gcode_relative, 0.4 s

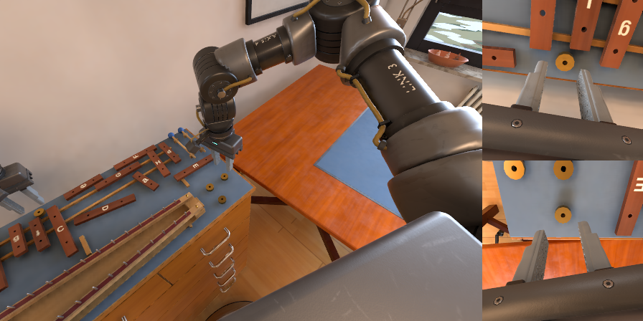R 516 -136 1036, 0 0 -100, 83 56 0, 36. L 602 394 1011, 0 0 -100, -28 96 0, 35. Base. Camera 122 -30 1522, 60 -25 -76, -39 -92 0

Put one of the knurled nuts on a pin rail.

T2 G91 G1 X-0.2 Y2.2 Z-5.9 A0.1 B-0.1 C3.9 S39.0
